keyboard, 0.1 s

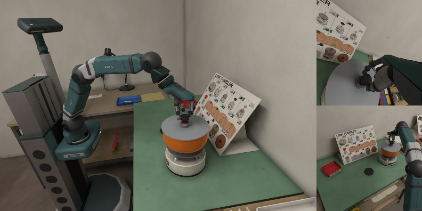R 74 337 583, 0 100 0, 91 0 -41, 6, tips -2 32 124, 31 62 125, 6 45 70. Camera 575, -4 44 90, 100 8 0

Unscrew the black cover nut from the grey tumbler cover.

> z3
